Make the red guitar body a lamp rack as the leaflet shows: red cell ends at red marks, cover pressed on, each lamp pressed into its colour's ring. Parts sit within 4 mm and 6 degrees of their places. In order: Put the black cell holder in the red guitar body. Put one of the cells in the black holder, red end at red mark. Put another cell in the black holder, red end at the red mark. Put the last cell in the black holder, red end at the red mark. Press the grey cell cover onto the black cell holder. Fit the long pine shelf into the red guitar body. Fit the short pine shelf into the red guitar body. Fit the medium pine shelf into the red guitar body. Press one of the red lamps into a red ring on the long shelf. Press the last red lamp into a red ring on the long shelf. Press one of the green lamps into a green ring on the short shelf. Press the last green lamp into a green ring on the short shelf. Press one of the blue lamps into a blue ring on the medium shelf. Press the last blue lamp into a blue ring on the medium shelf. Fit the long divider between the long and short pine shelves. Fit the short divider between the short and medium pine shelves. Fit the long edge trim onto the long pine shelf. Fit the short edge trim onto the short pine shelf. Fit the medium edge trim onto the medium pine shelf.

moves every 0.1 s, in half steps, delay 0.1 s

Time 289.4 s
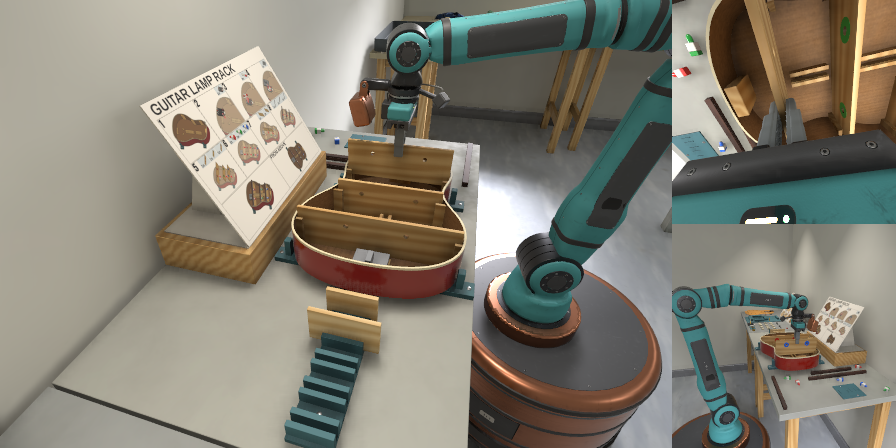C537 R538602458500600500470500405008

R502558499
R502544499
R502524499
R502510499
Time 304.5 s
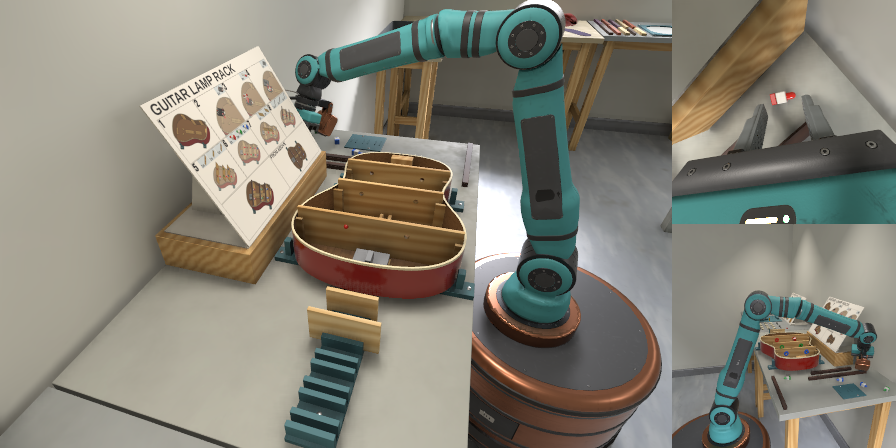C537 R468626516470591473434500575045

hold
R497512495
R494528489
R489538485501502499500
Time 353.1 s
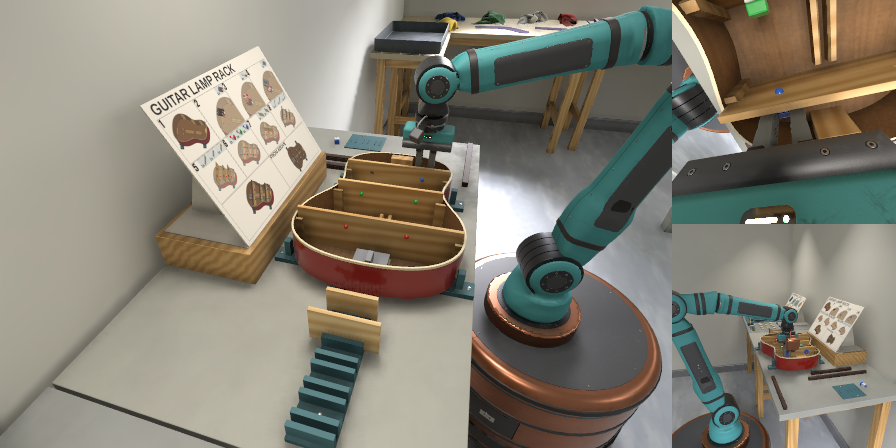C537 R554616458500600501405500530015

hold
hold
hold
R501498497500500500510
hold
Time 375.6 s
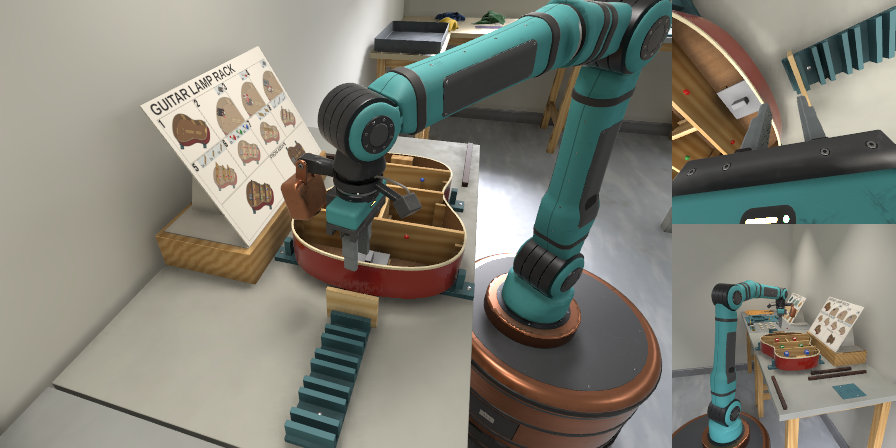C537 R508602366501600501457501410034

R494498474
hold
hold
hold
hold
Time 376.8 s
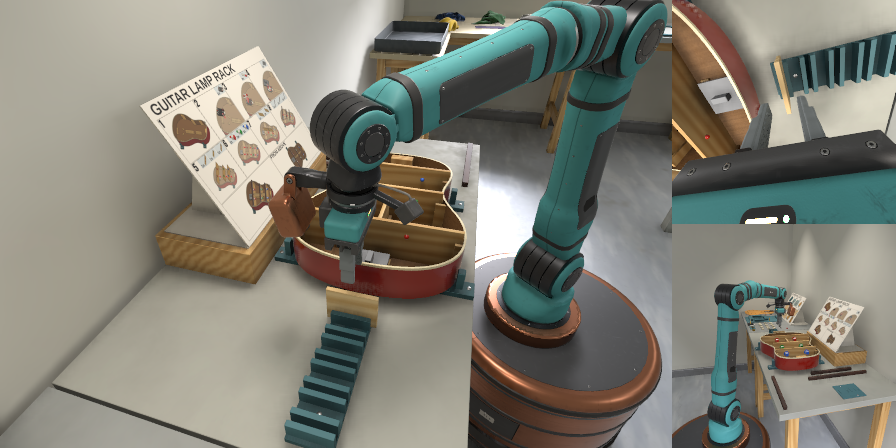C537 R506602361500600500470500405034

R503572503
R501580504
R501572504
R503554503
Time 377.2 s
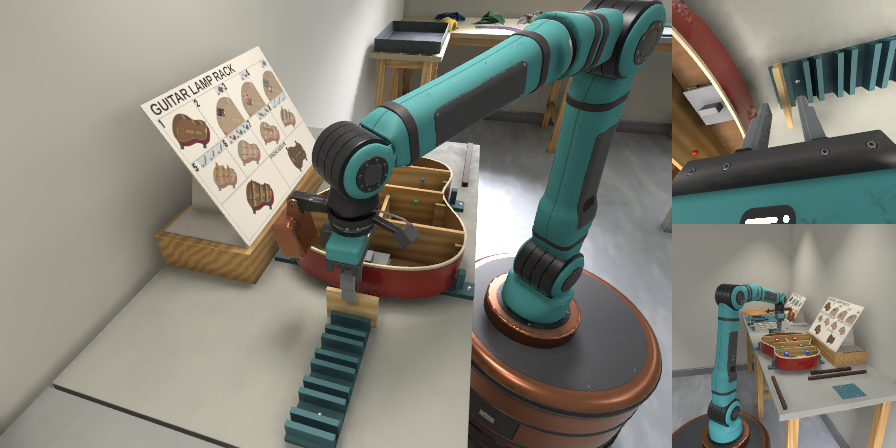C537 R506614361500600500470500405034

R503530501
R503512501
hold
R501496502500500500466
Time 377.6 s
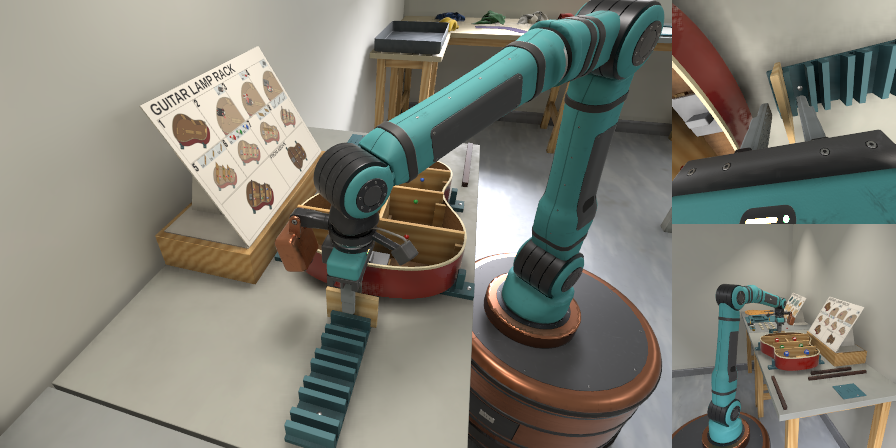C537 R507619361500600500470500405034

hold
hold
R503498501
hold
hold
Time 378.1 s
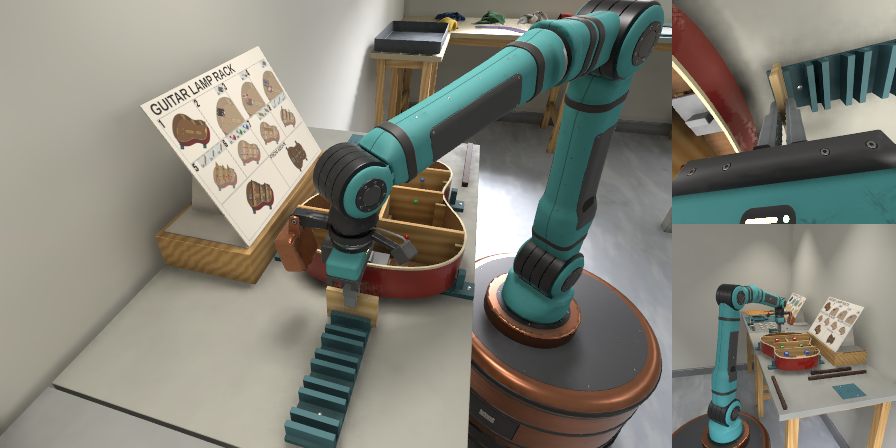C537 R506619361500600500470500405007

R503470501
R501438502
R501396504
R505376509500504500500
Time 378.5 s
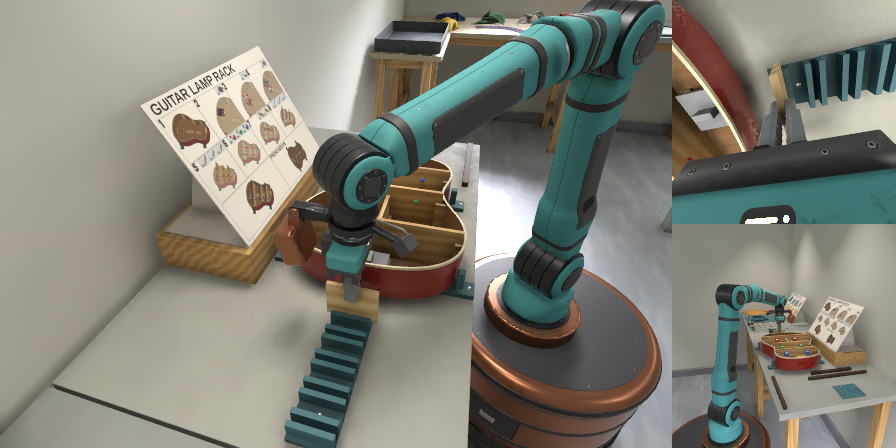C537 R506612361500600500470500405007

R513380534500518500500
R524402568500534500500
R537436612500556500500
R546460643500572500500
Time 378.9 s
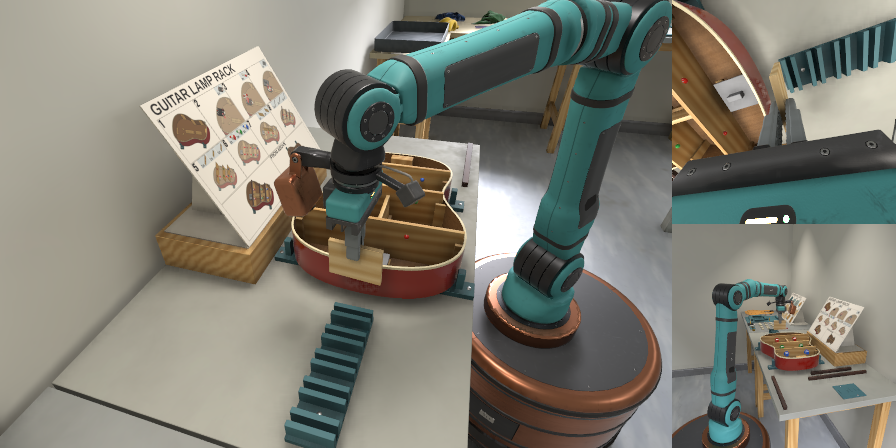C537 R508595368500600500459500409007

R551476662500584500500
R555482670500588500500
R555484672502588499500
R556484671503588500500
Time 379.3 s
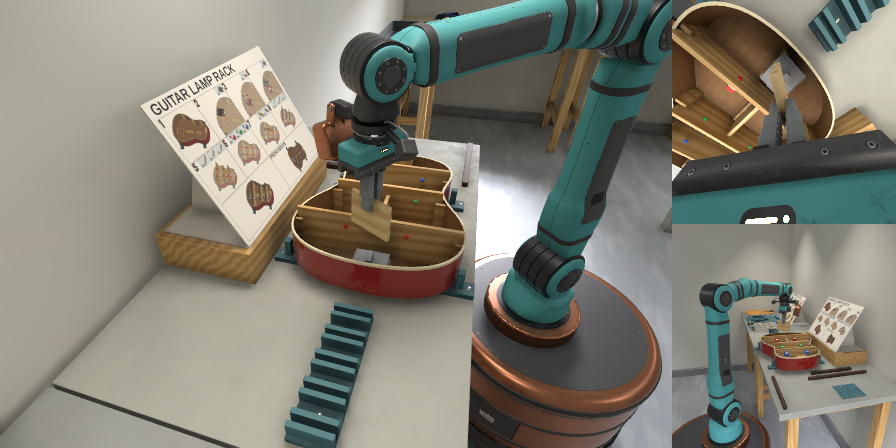C537 R517591394500600499421499438007

R555484671503588499500
R555484670503590499500
R554484668503588499500
R553486661502584498500
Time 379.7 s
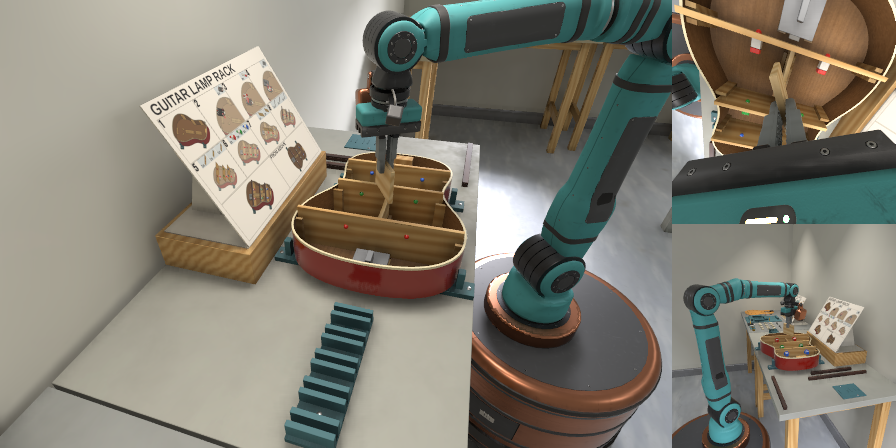C537 R526589422500600499401500485007

R547494638502572500500
R536506609502556500500
R522526567504534499500
R510538535504518499500
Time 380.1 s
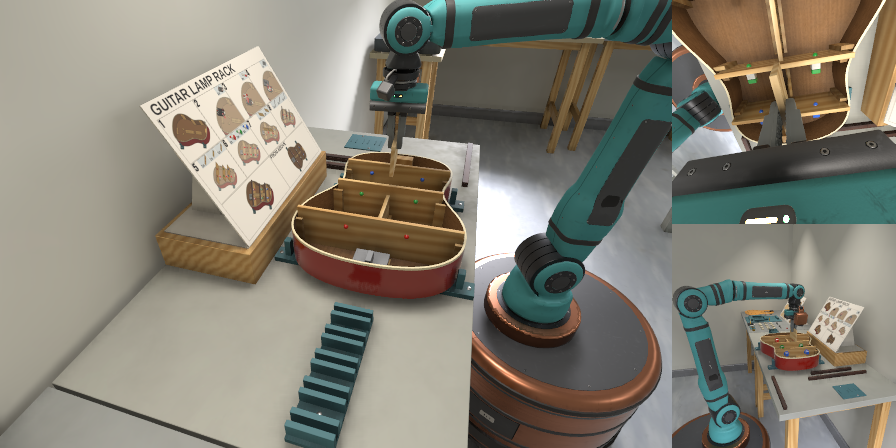C537 R533588444499600499403500526007

R503534512502506499500
R501518502
R502504499
hold
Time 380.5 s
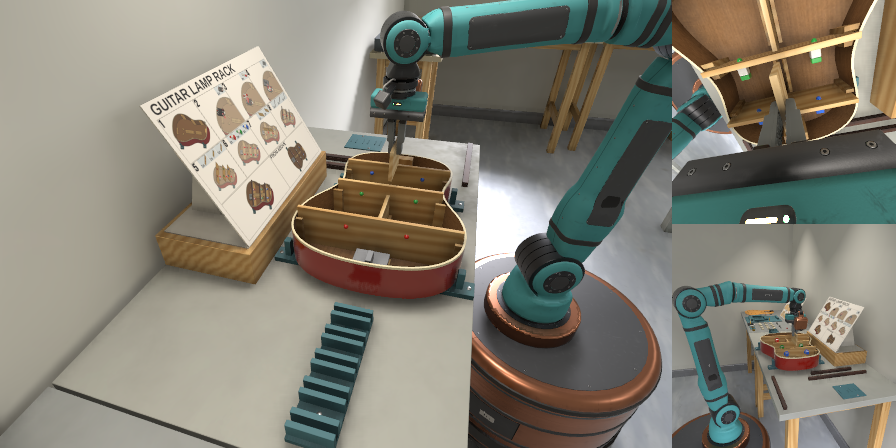C537 R533593447500600500405500530007

hold
hold
hold
R502498499
R501498497
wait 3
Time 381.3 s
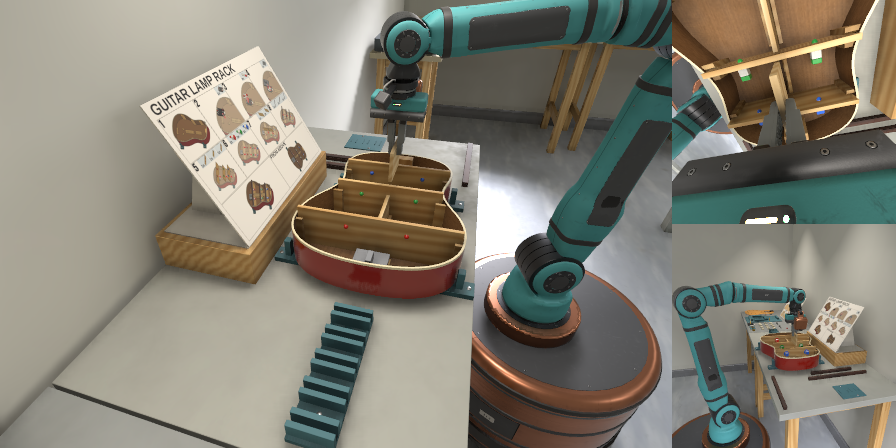C537 R533593447500600500405500530007

hold
R502502499
R502506499
R502510499
R502510499
R502510499
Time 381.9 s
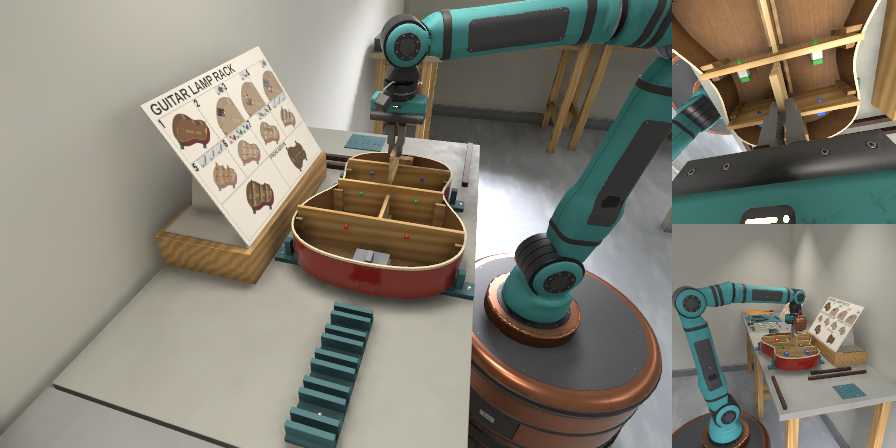C537 R533595447500600500405500530007

R502508499
R503506501
hold
hold
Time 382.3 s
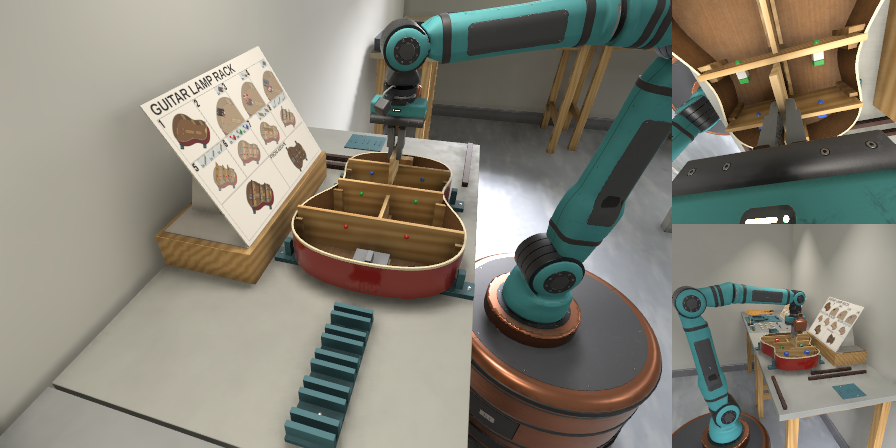C537 R533596447500600500405500530007

R502498499
hold
R502502499
R502518499
R502540499
R502560499
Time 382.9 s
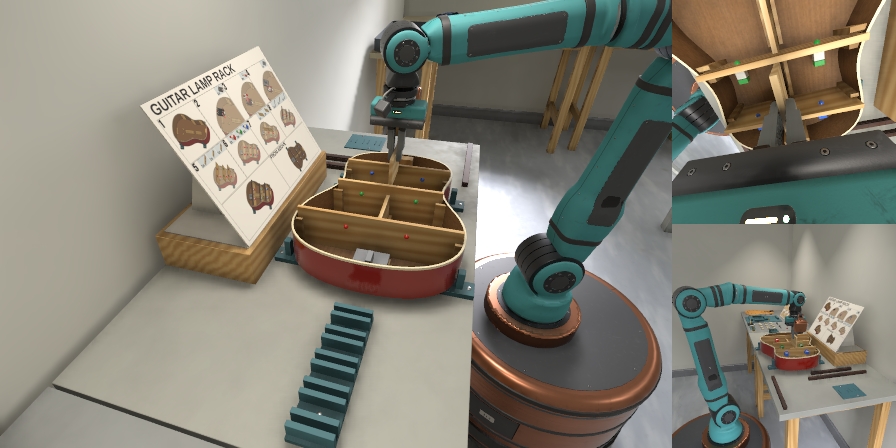C537 R534599447500600500405500530007

R502568499
R503564501
R503552501
R503542501
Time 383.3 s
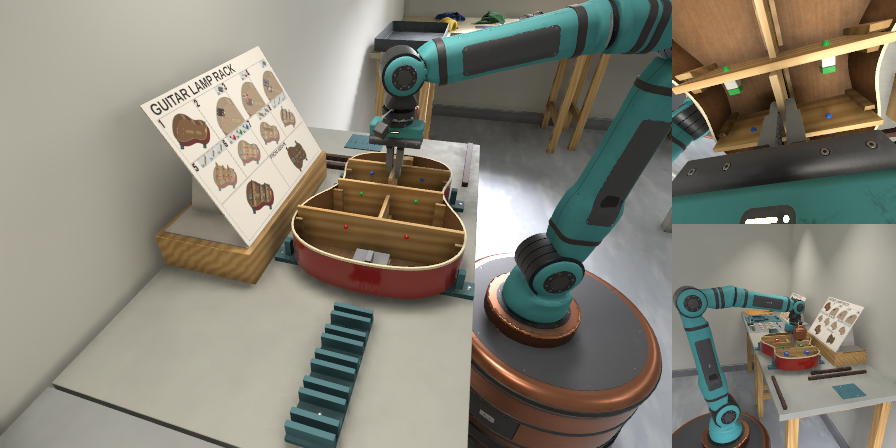C537 R534609447500600500405500530007

R502534499
R502532499
R502530499
hold
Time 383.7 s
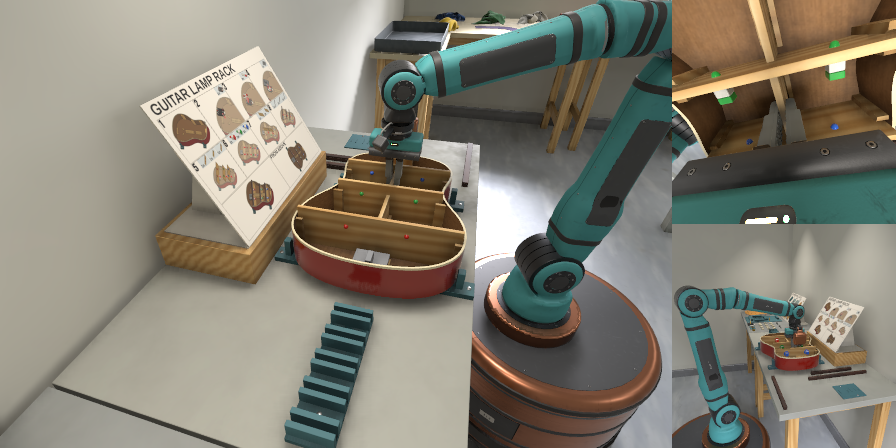C537 R533616447500600500405500530007

R502510499
hold
hold
R502500499500500500511
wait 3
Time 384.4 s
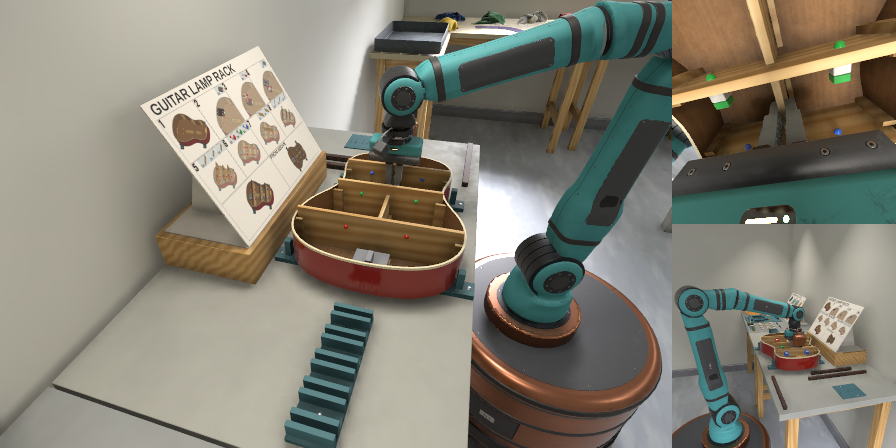C537 R534618447500600500405500530007

hold
hold
hold
hold
R502484499
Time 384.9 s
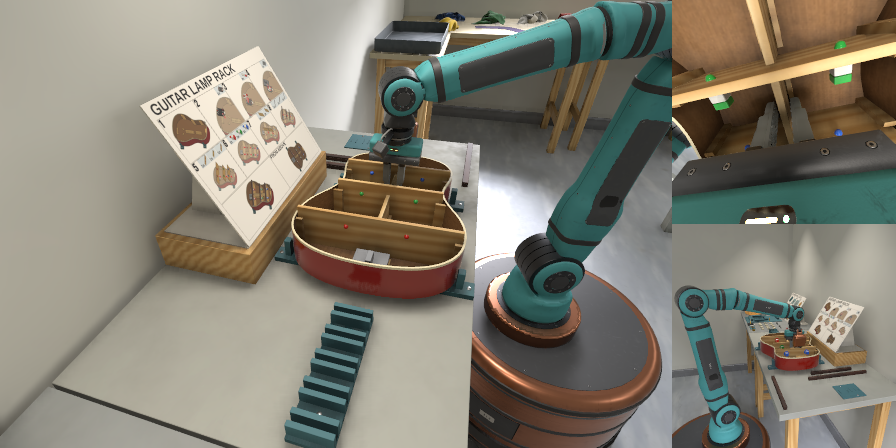C537 R534618447500600500405500530018

R502460499
R501426502
R501394502
R495388512500492500500
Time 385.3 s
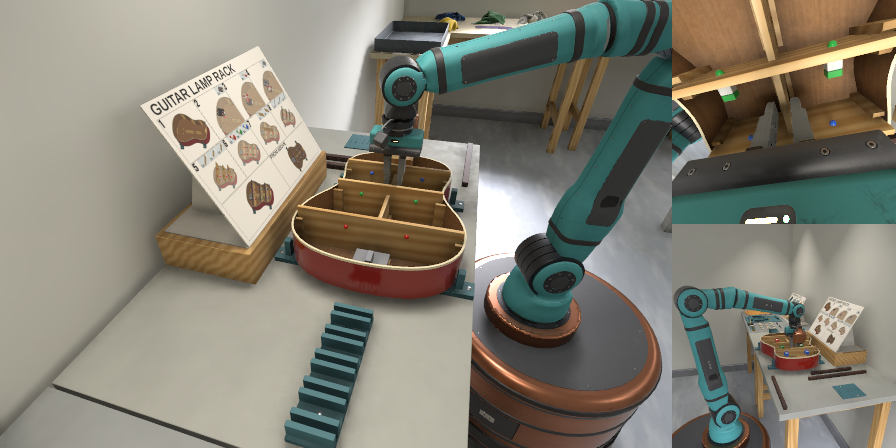C537 R534611447500600500405500530018

R488406529500480500500
R473446561500462500512
R455486595500442500500
R442516623500424500500
